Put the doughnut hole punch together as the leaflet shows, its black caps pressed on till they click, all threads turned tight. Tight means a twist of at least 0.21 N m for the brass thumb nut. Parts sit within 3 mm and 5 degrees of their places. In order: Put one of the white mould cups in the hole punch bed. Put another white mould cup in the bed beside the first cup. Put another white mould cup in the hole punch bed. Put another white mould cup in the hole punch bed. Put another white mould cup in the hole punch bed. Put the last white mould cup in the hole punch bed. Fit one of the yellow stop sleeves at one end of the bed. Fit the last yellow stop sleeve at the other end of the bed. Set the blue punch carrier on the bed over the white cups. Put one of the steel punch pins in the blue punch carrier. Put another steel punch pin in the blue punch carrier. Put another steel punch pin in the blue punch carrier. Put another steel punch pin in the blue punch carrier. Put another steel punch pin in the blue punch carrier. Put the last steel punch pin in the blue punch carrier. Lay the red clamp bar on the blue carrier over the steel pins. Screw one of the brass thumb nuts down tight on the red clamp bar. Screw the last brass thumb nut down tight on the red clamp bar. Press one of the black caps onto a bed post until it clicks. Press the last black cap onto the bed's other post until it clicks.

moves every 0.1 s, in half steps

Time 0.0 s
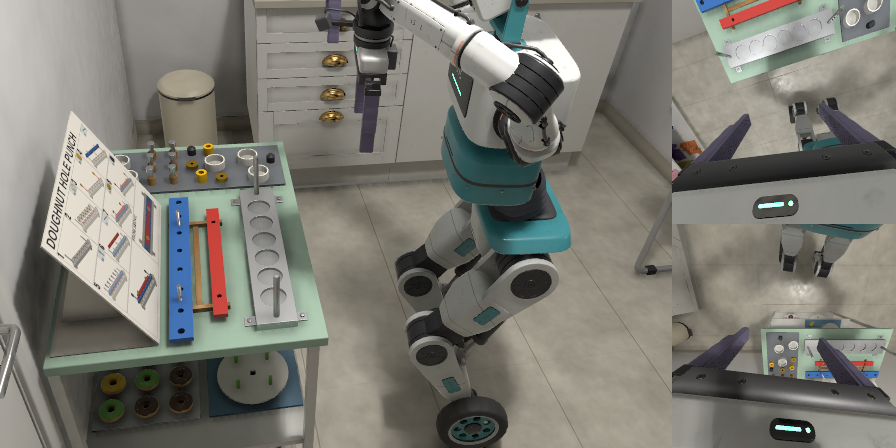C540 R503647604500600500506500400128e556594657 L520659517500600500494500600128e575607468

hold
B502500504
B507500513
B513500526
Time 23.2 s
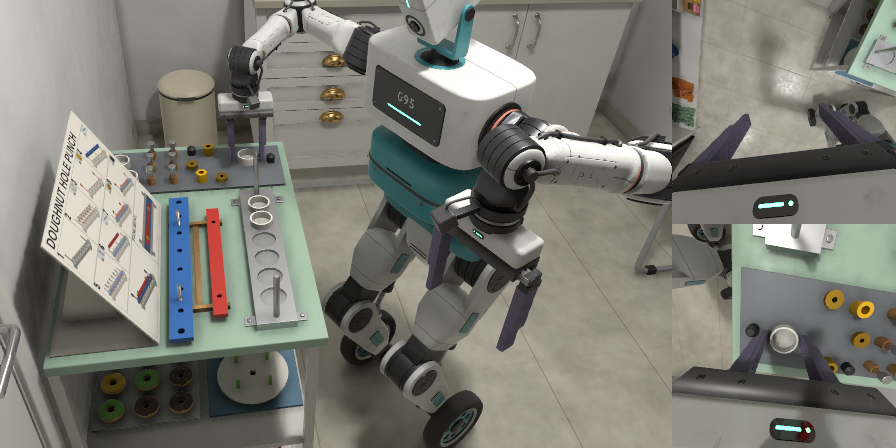C540 R454735601500600500402500480061e483666670 L557667410500600500438500578128e619624444

hold
hold
hold
hold
R500488500
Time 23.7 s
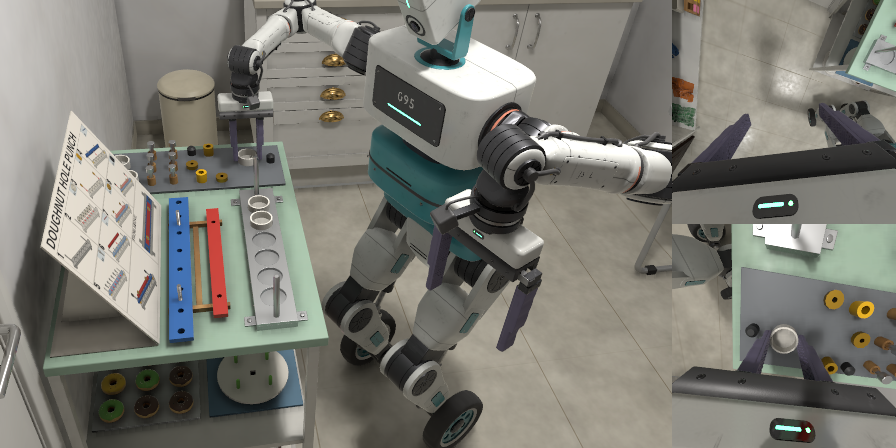C540 R454734601500600500402500480049e483666670 L557667410500600500438500578128e619624444

R499476494
R493472470
R484472441
R476478421
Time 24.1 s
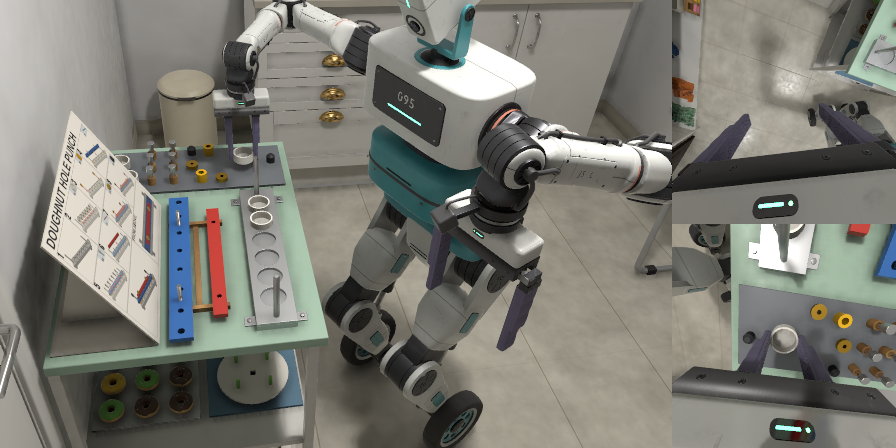C540 R452728592500600500402500480049e476661665 L557667410500600500438500578128e619624444

R476486410
R478490404
R480492404e437444408
R489492404
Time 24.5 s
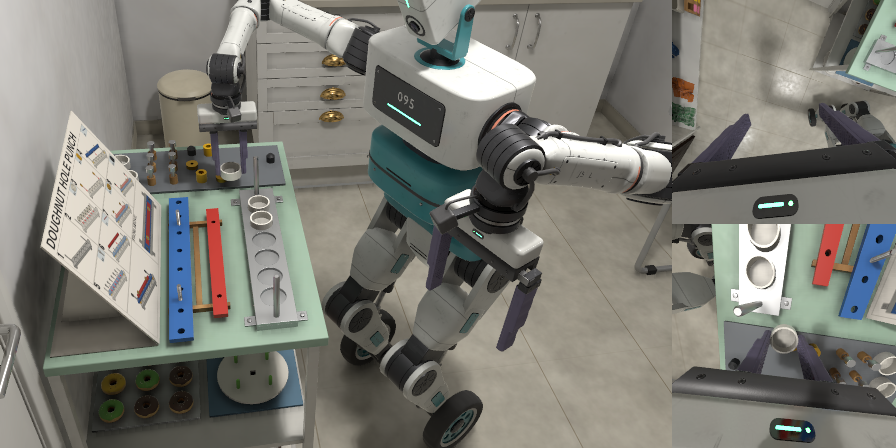C540 R447726571501600501402501480049e459648646 L557667410500600500438500578128e619624444

R499490403
R515490405
R530490407
R543492412
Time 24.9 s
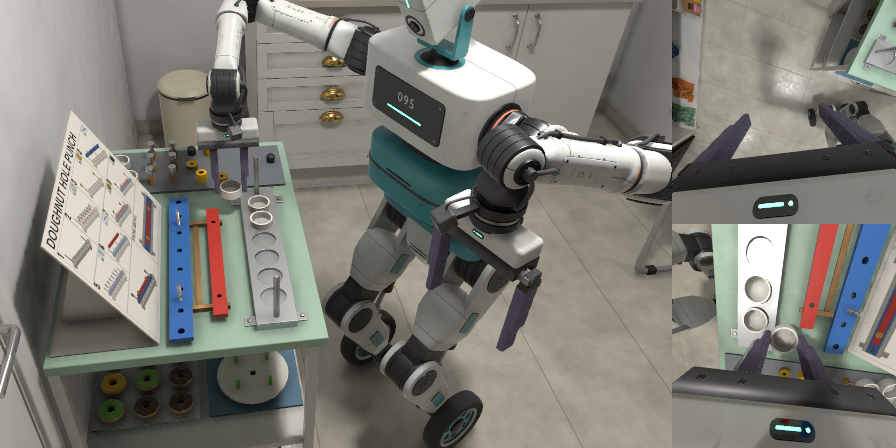C540 R452724549501600501402501480049e451641625 L557667410500600500438500578128e619624444

R552492417e488476413
R556490421
R559490422
R557494427
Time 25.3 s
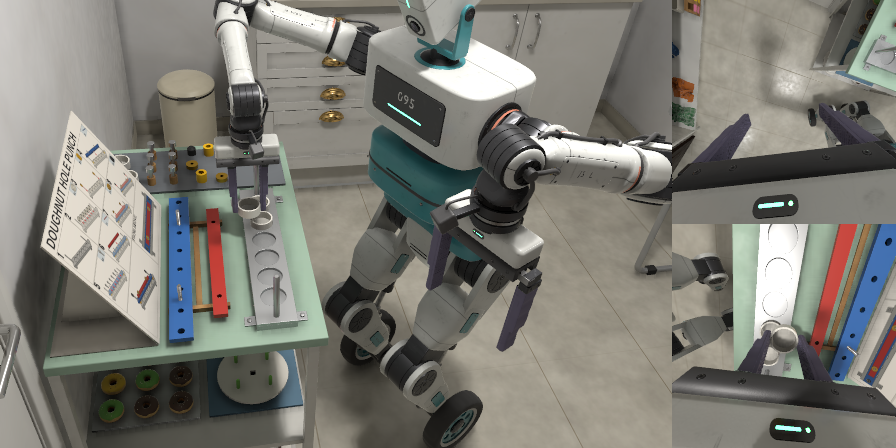C540 R465722532500600500402500480049e450637605 L557667410500600500438500578128e619624444

R552500436
R538514454
R523528469
R510530484
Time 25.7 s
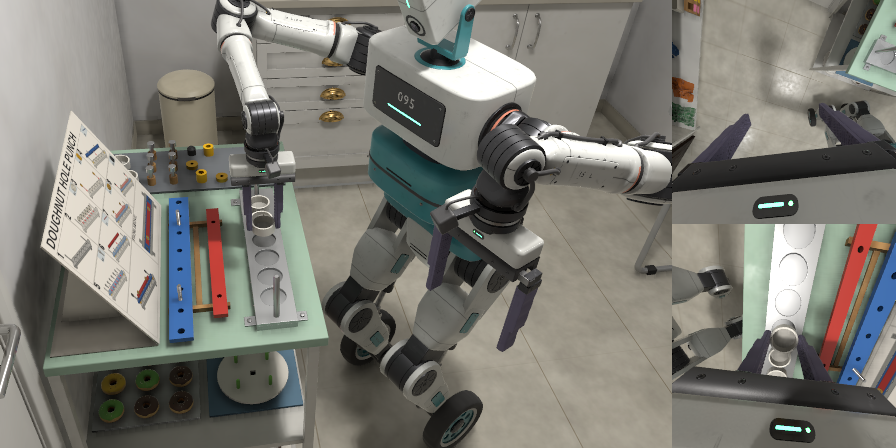C540 R473726522500600500402500480049e451638592 L557667410500600500438500578128e619624444

R505524496
R500514500
R500508500
R500504500
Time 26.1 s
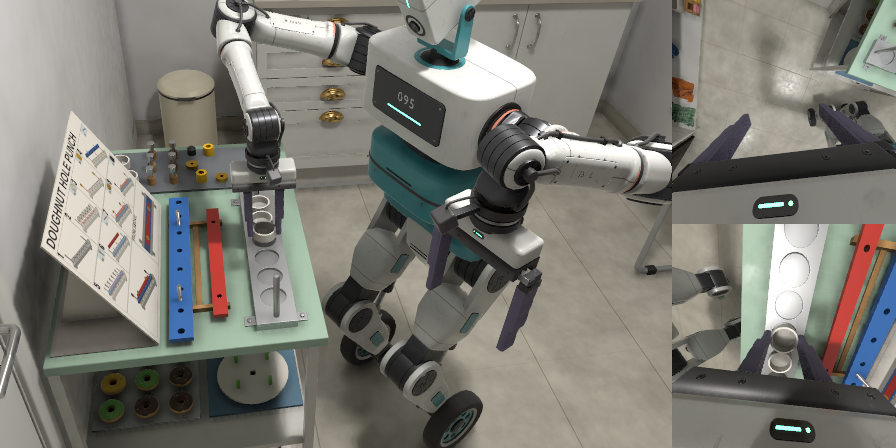C540 R473729522500600500402500480049e450639590 L557667410500600500438500578128e619624444

R500502500
hold
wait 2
R498508501e501498497
R498514501e501498497
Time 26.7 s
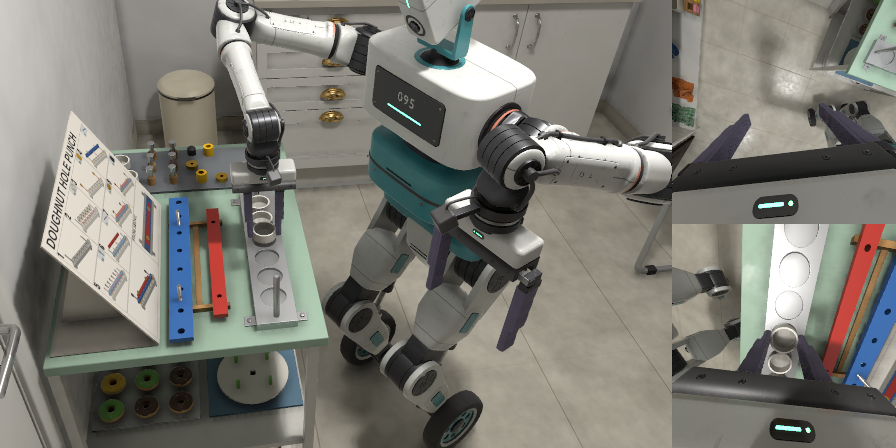C540 R473730522500600500402500480049e450639590 L557667410500600500438500578128e619624444

R500514500
R500514500
R500512500
R500510500
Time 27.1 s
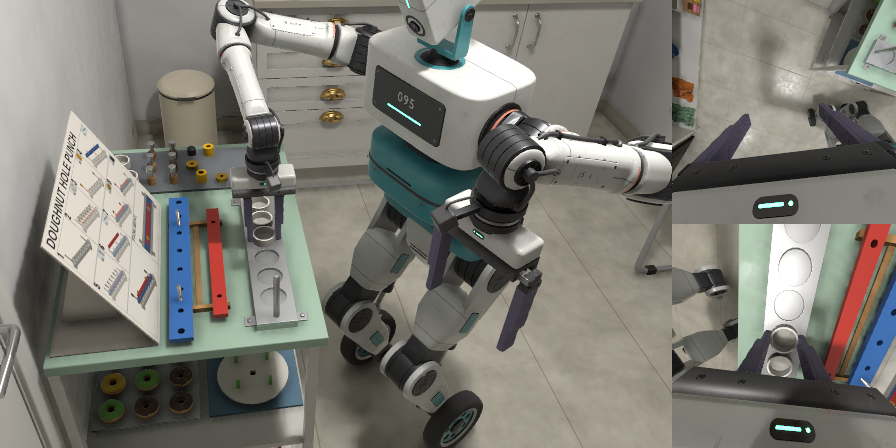C540 R473733522500600500402500480049e450640590 L557667410500600500438500578128e619624444

hold
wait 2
R500500500500500500513
hold
hold
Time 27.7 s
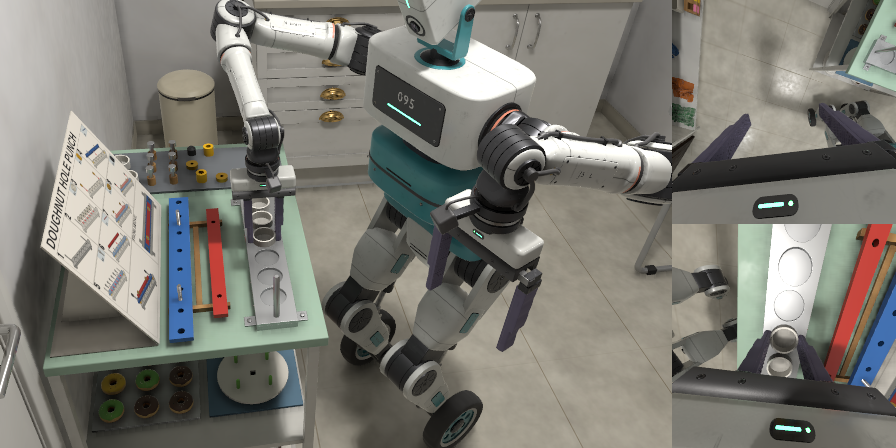C540 R473734522500600500402500480052e450641589 L557667410500600500438500578128e619624444

hold
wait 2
R500498500
R500492500
R494472507500496500500
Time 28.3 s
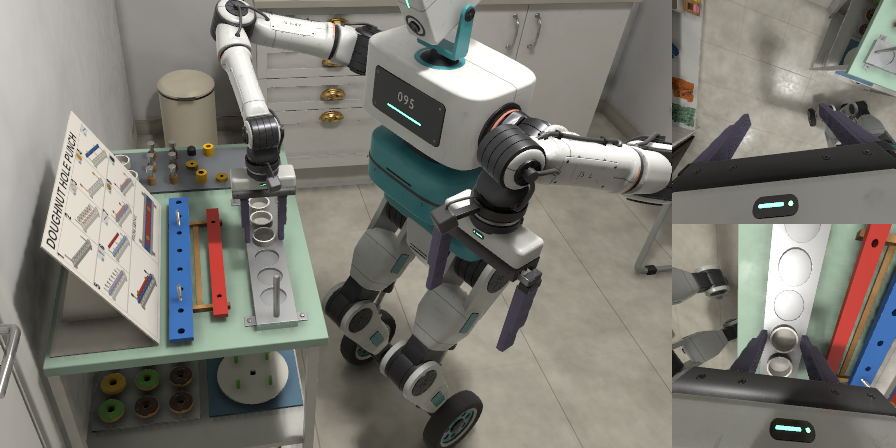C540 R473733522500600500402500480062e450640590 L557667410500600500438500578128e619624444

R482446517500488500500
R460440534500482500500
R439458555500478500500
R425478568500474500500
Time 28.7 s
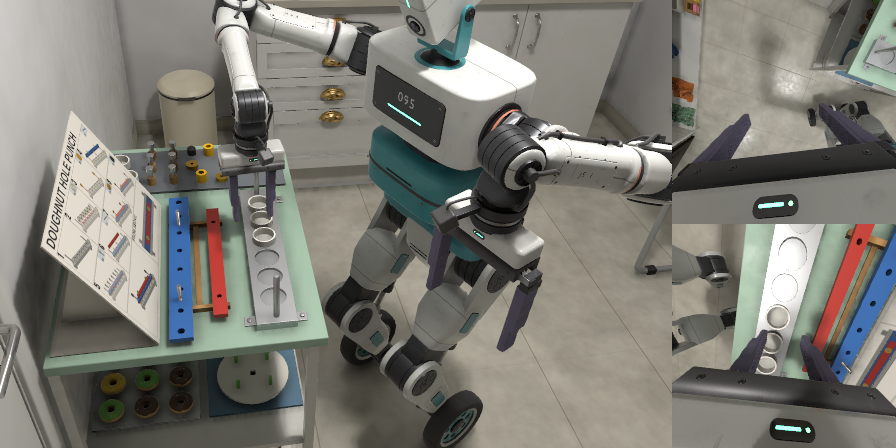C540 R464722530500600499405500467062e450637602 L557667410500600500438500578128e619624444

R419490573501474502500
R419496573503474501500e504512575
R418496571502474499500e508512569
R414496566500474500500e510512559
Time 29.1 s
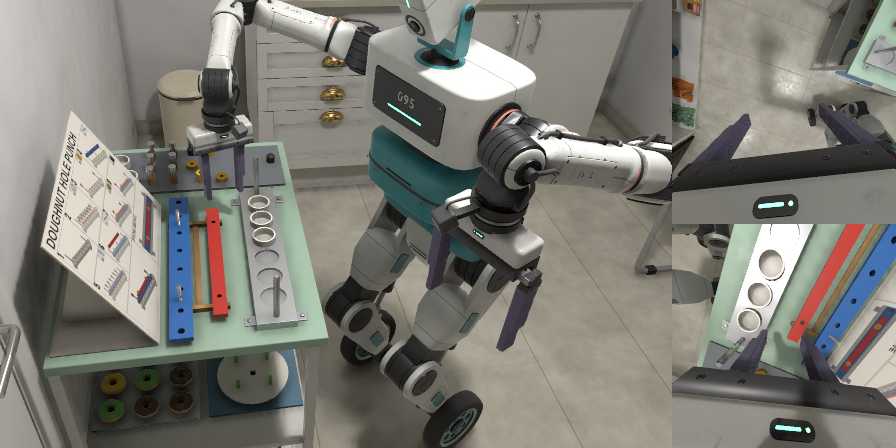C540 R446720546501600500414500449062e450641620 L557667410500600500438500578128e619624444

R411496561501474502500
R409496555501472502500
R404496549501472502500
R400496542501474502500
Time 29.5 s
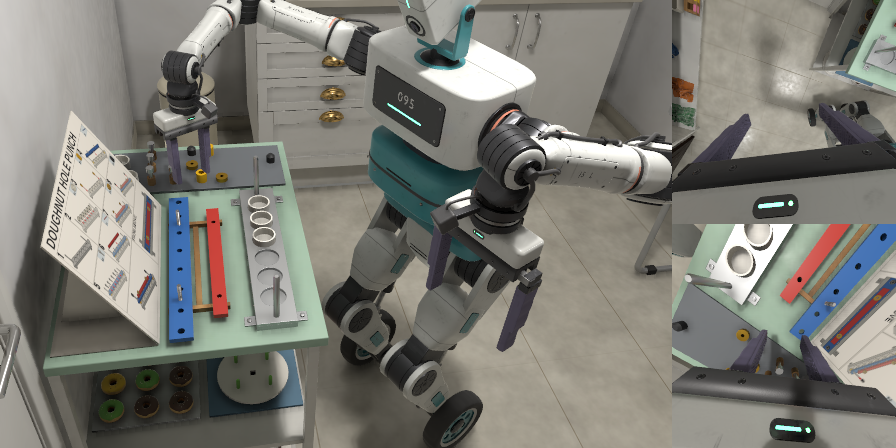C540 R425719558501600499426500432062e452644628 L557667410500600500438500578128e619624444

R400496535503474501500
R397496530501474502500
R396496528501474502500e489500463
R400502526501472502500
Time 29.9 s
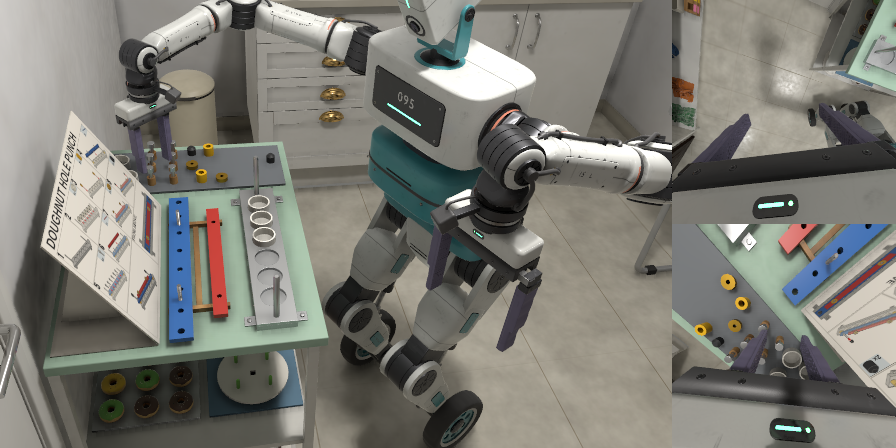C540 R402718566501600500441500419062e450645623 L557667410500600500438500578128e619624444

R409514522501472502500
R428530516501474502500
R455544508499474503500
R478544501500476504500
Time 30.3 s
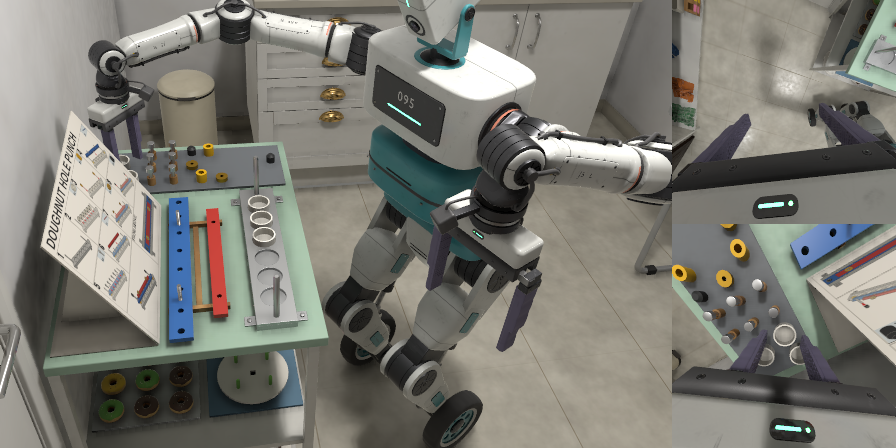C540 R387725570501600500459500409062e447650613 L557667410500600500438500578128e619624444

R492532502502480504500
R497518499501486502500
hold
R501502497
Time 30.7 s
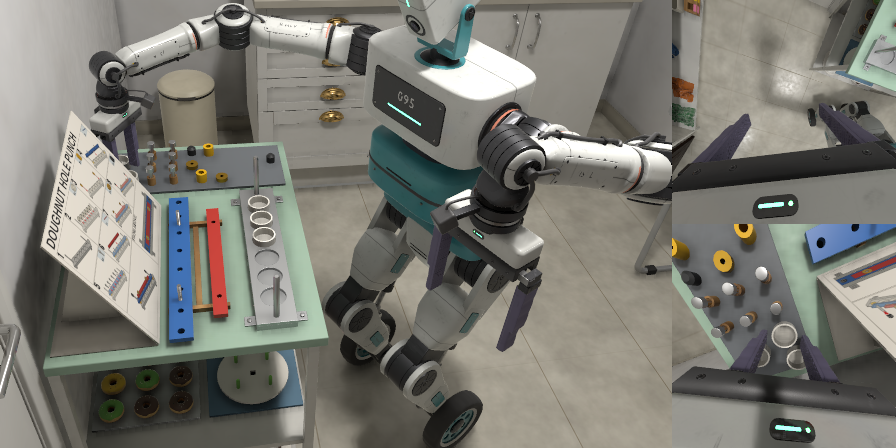C540 R386729570500600500469500405062e447652612 L557667410500600500438500578128e619624444

hold
hold
R500516500
R500532500
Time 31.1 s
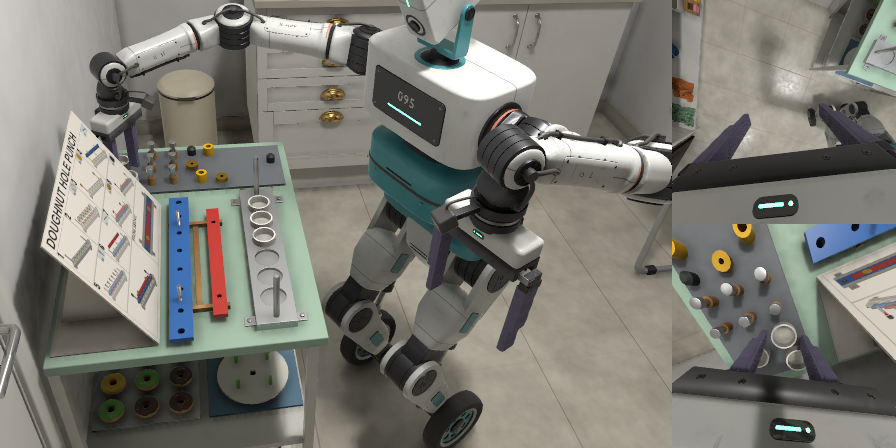C540 R386731570500600500469500405062e447653612 L557667410500600500438500578128e619624444

R500528500
R499514498
hold
R500502500
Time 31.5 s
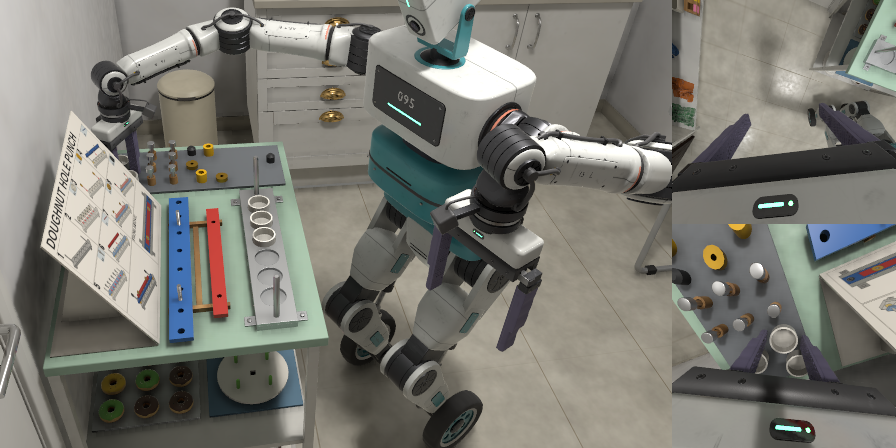C540 R386735570500600500469500405062e447655611 L557667410500600500438500578128e619624444

R501500502500500500485
R501500502
hold
hold
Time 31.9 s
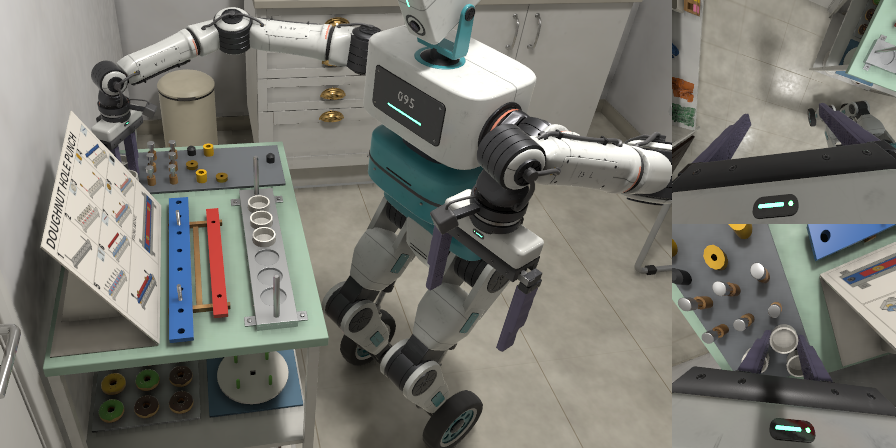C540 R386735570500600500469500405049e447655612 L557667410500600500438500578128e619624444

hold
hold
R500488500
R500472500
R503446497500508500500
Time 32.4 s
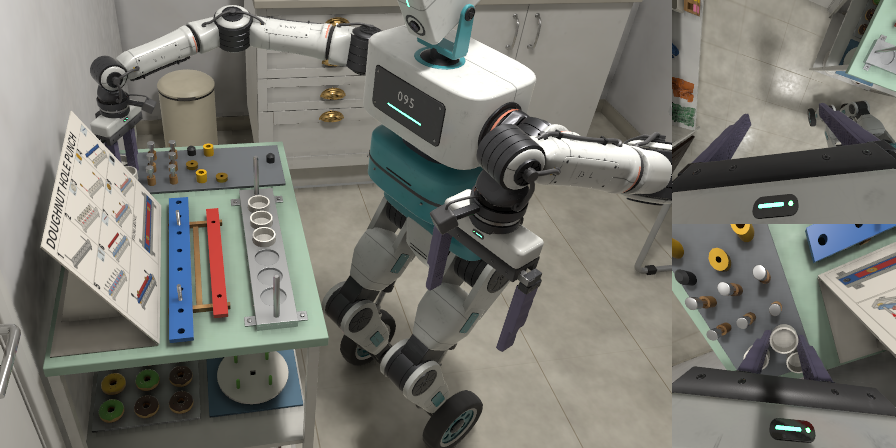C540 R386730570500600500468500405049e447653612 L557667410500600500438500578128e619624444

R511422490500514500500
R528412480500520500500
R547418469500524500500e508456518
R566444456500524500500e508464518
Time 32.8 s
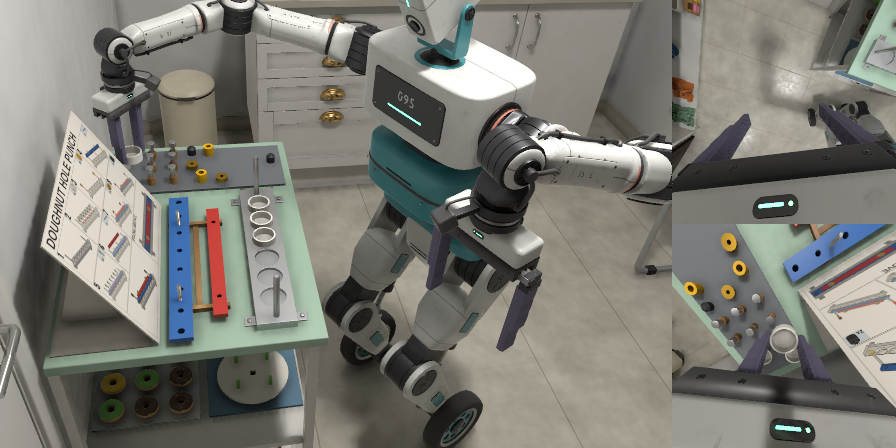C540 R394712564499600500453500412049e449645615 L557667410500600500438500578128e619624444

R580472443499522498500e508474512
R587496440499524498500
R590510438499524498500
R588516437499524498500
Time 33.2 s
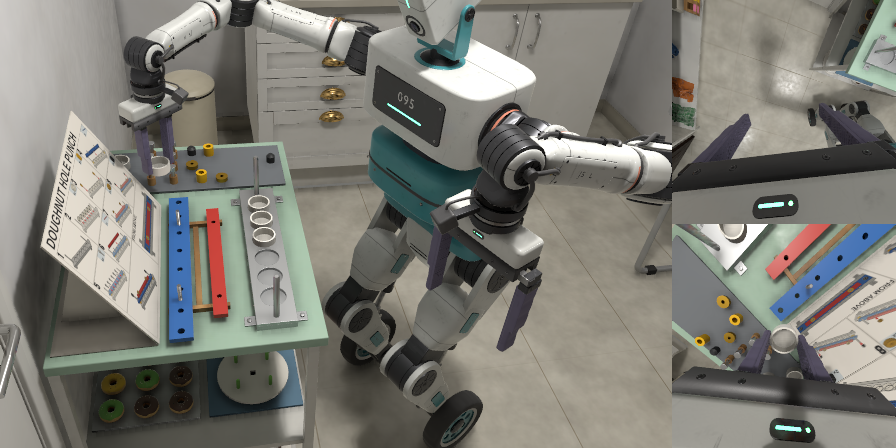C540 R413712551499600500438500422049e450641617 L557667410500600500438500578128e619624444

R588518437499524498500
R590520437499524498500e498490472
R590520437499524498500e498488463
R589518439499524498500e499490461
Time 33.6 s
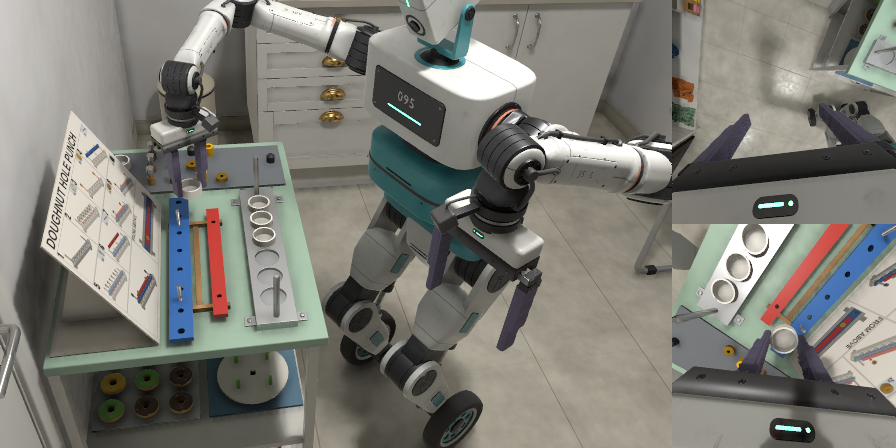C540 R433716537500600500425500434049e449639611 L557667410500600500438500578128e619624444

R587518440499524498500
R586518438500524500500
R588518437500524500500
R588518437499524498500
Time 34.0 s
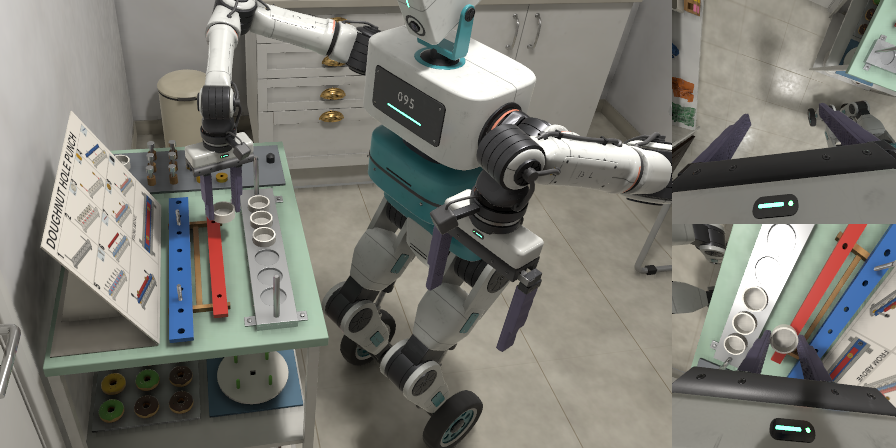C540 R453720523499600501414500449049e450637598 L557667410500600500438500578128e619624444

R586518438497524499500e511494433
R584518444497524499500e515492433
R575516448499524498500e518494434
R561516456499524498500
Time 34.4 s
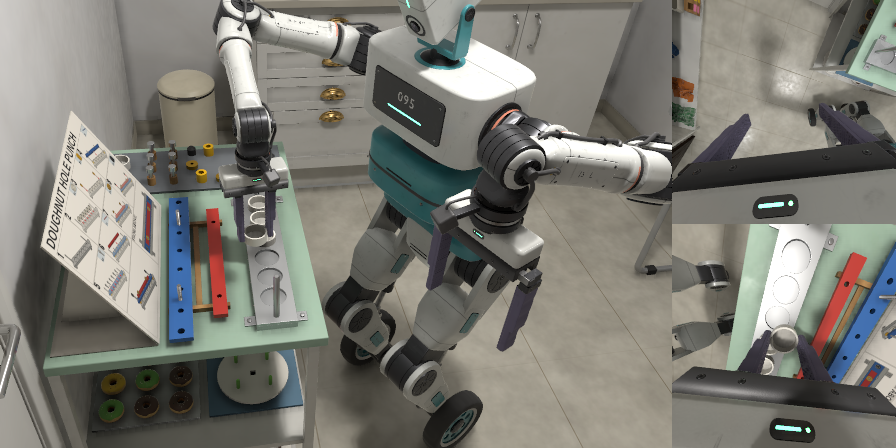C540 R471724511500600500406500466049e453636583 L557667410500600500438500578128e619624444

R545518468500524500500
R525520482500520500500
R510520493497514499500
R502514499497508499500
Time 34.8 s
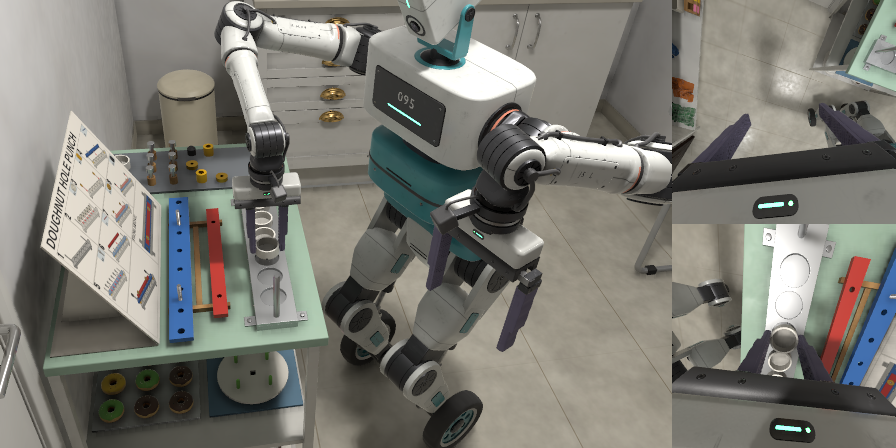C540 R476728508500600500402500479049e455637576 L557667410500600500438500578128e619624444

R500508500
R500506500
hold
hold
hold
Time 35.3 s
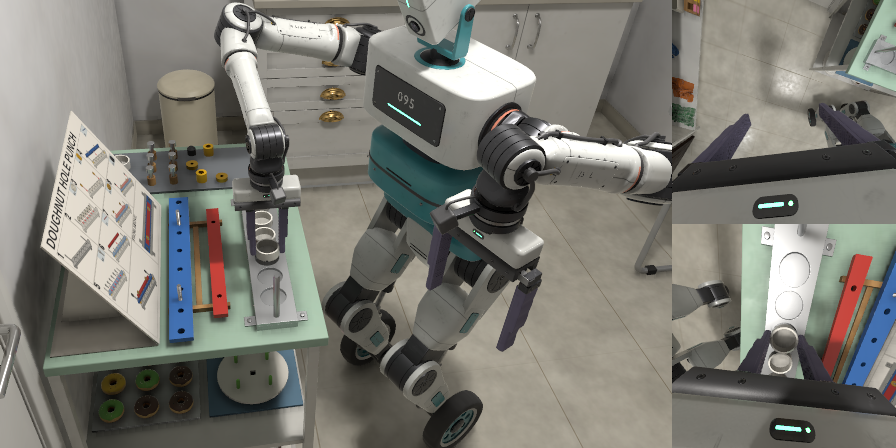C540 R476729508500600500402500480049e455638576 L557667410500600500438500578128e619624444

hold
R498506501
R498514501
R498516501
R500514500
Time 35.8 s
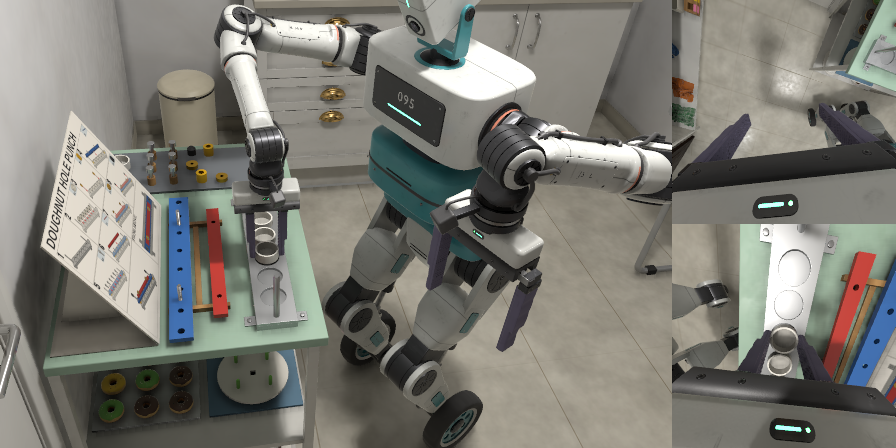C540 R475732508500600500402500480049e455639576 L557667410500600500438500578128e619624444

R500512500
R500510500
hold
hold
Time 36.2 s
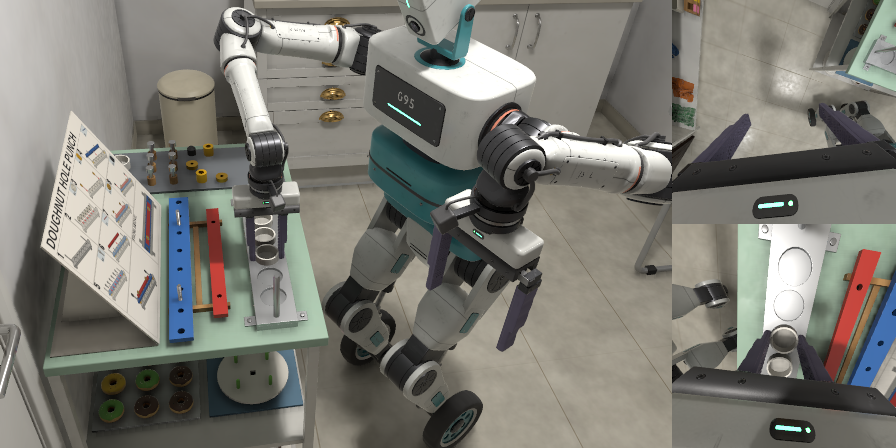C540 R475734508500600500402500480049e455640576 L557667410500600500438500578128e619624444

R500500500500500500513
hold
hold
hold
hold
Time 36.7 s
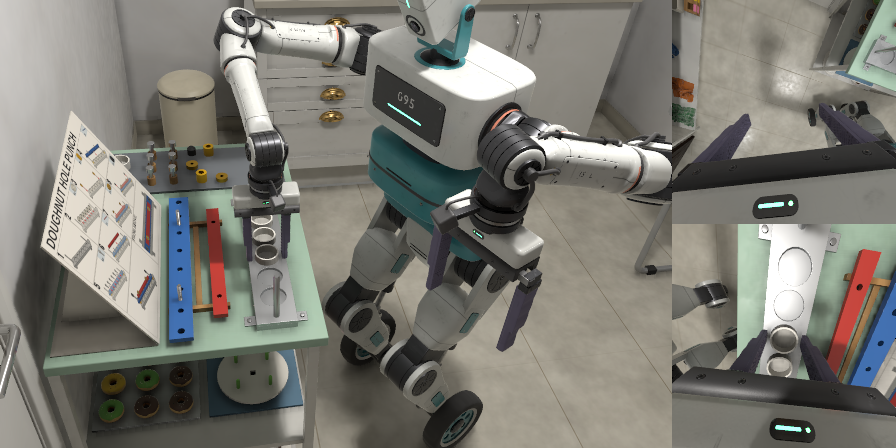C540 R475734508500600500402500480062e455640576 L557667410500600500438500578128e619624444

R500494500
R498484501
R487460510500504500500
R472440524498506501500
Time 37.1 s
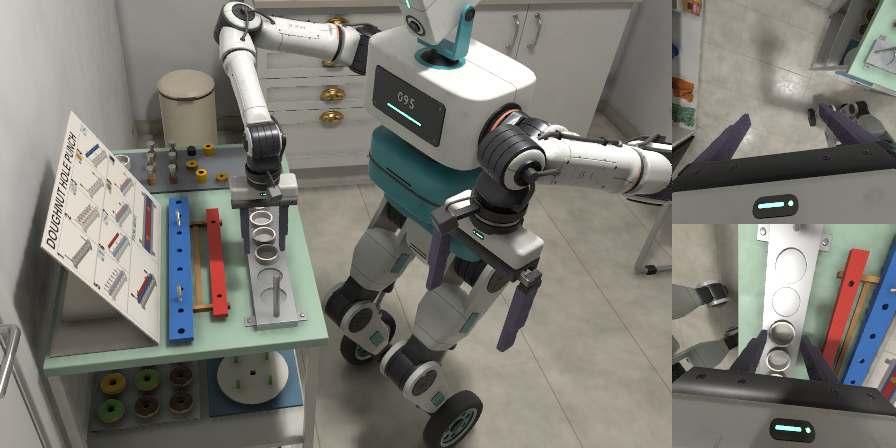C540 R473727510500600499402500482062e454638578 L557667410500600500438500578128e619624444

R449448541497508499500
R428468558497510499500
R418486566497512499500
R415494568497512499500e488504585
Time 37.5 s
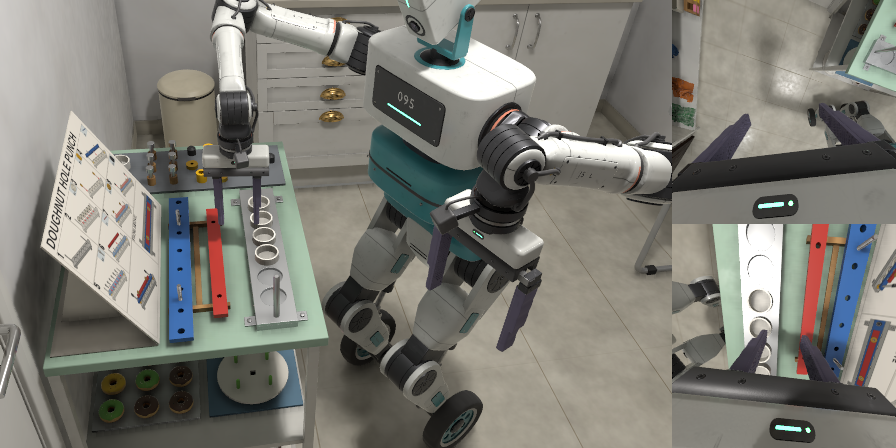C540 R457721522501600496401500490062e451636595 L557667410500600500438500578128e619624444

R415496568497510499500e495504579
R417496567498510501500
R417496567498512501500
R415498568498512501500
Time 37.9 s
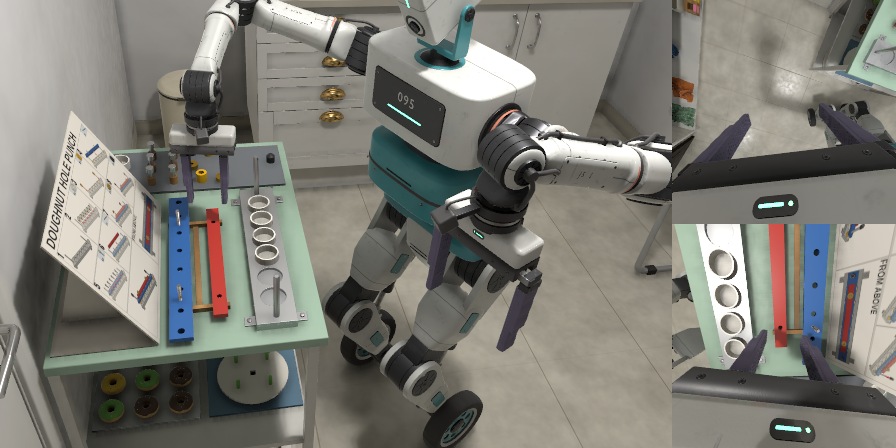C540 R438720538501600494400500498062e450638613 L557667410500600500438500578128e619624444

R414498566496510502500
R414496566496510502500
R417496567498512501500e509508542
R417496567498512501500e507508534
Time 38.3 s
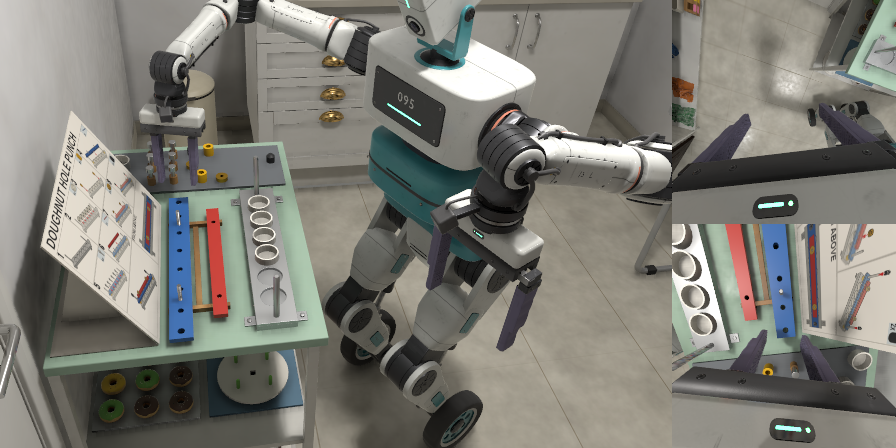C540 R419719553500600491400500507062e451641625 L557667410500600500438500578128e619624444

R416496565496510502500e507508530
R415498568496510502500
R414496566498512501500
R416496565498512501500
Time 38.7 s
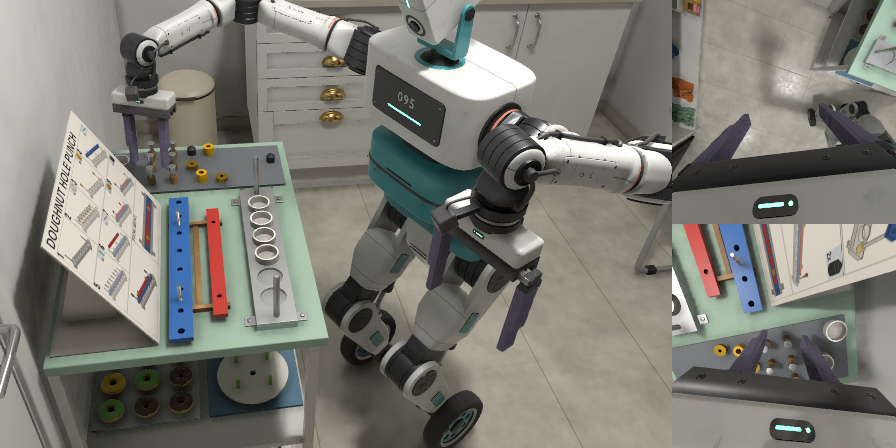C540 R400718568499599488401501515062e452644630 L557667410500600500438500578128e619624444

R416496565496510502500
R417498567496510502500
R422508560497512503500
R431522552497512503500
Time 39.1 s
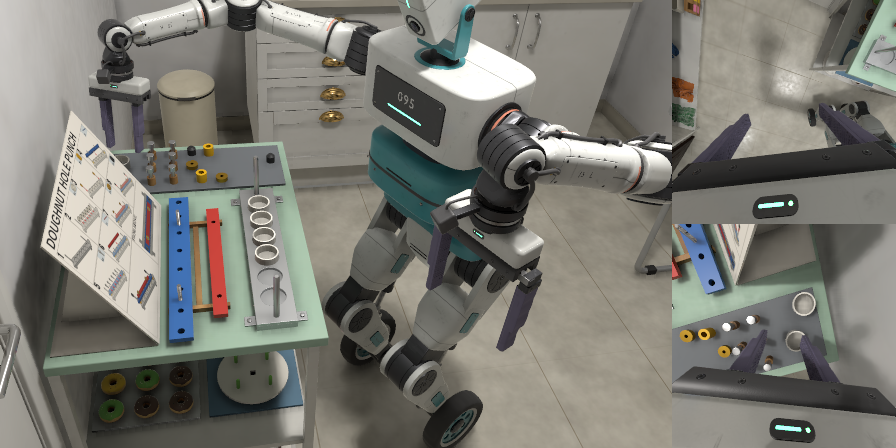C540 R382720582497599485403501523062e451647627 L557667410500600500438500578128e619624444

R452536535497512503500
R473544519499510503500
R486538509499508503500
R495526503498508501500
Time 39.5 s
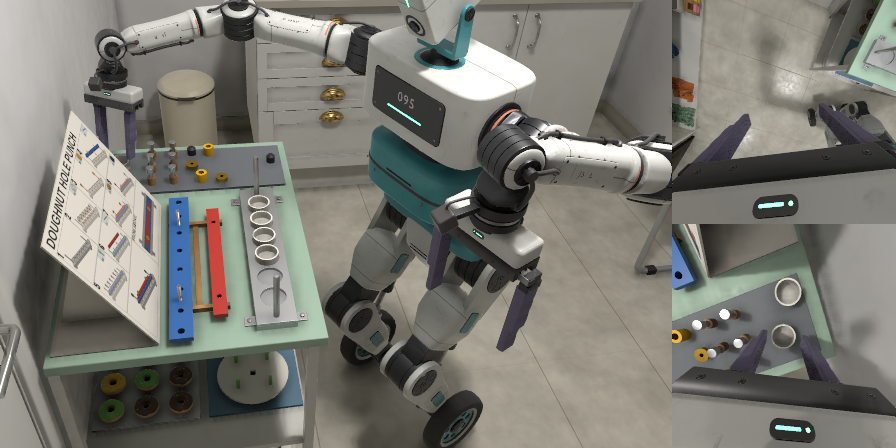C540 R377728586495599484405500530062e449652624 L557667410500600500438500578128e619624444

R500512500
hold
hold
hold
R500518500
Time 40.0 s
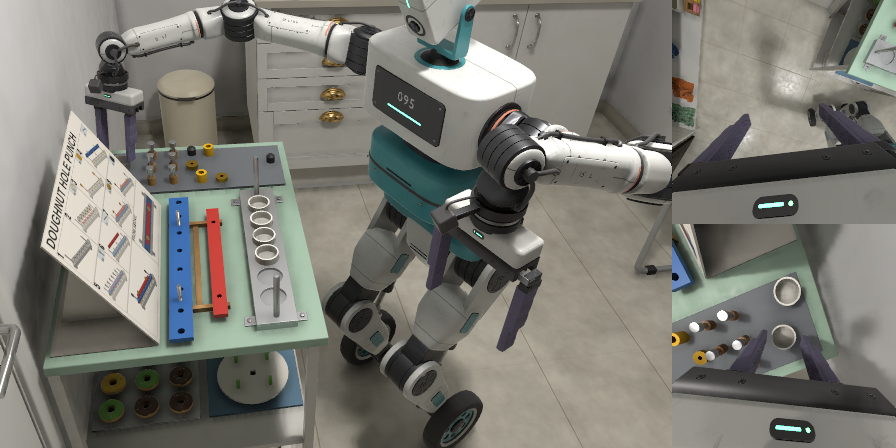C540 R377729586495599484405500531062e449653624 L557667410500600500438500578128e619624444

R500534500
R499528498
R499512498
R500504500
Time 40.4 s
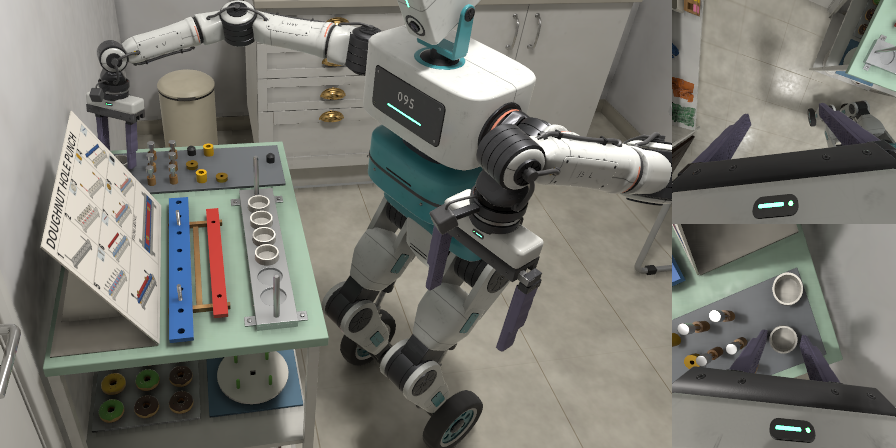C540 R377734586495599484405501531062e449655624 L557667410500600500438500578128e619624444

hold
R500500500498500501484
hold
hold
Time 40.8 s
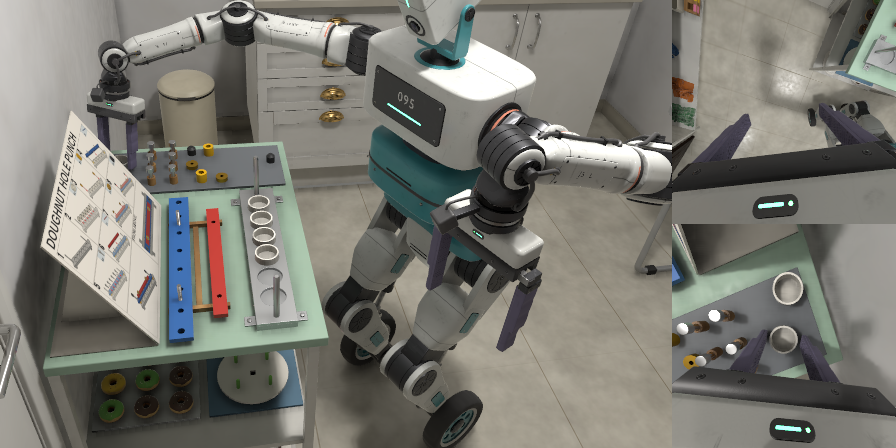C540 R377734586495598483405500531062e449655624 L557667410500600500438500578128e619624444

hold
hold
hold
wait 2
R500488500
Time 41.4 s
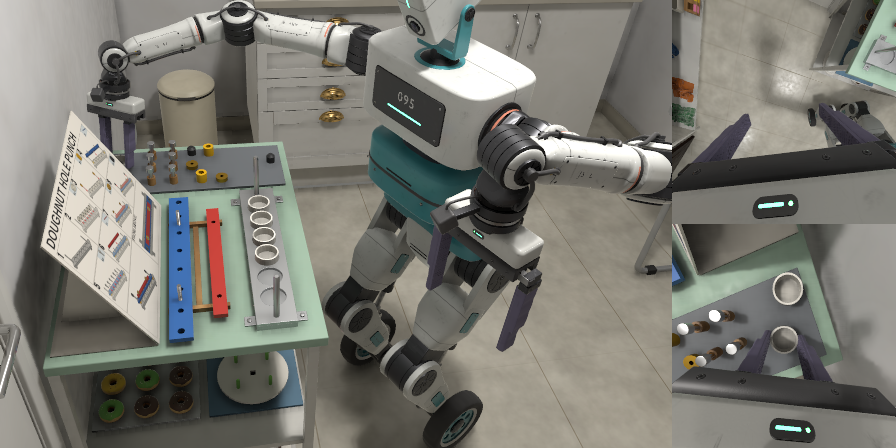C540 R377734585495598483405500531049e449655624 L557667410500600500438500578128e619624444

R500474500
R505450496500498500500
R515430489502494499500e509460509
R534430469502492499500
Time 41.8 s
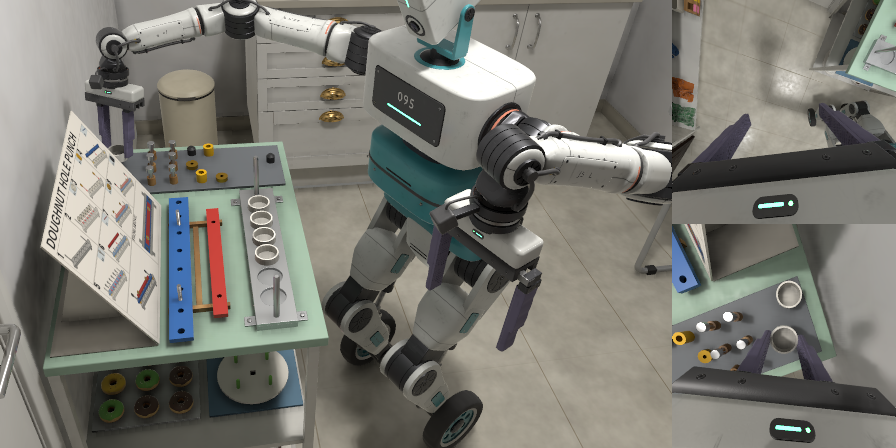C540 R378724584495598483404500529049e450650626 L556667410500600500438500578128e619624444

R554446451500492500500
R567470440500490500500
R573488433500490500500
R576498430499490498500
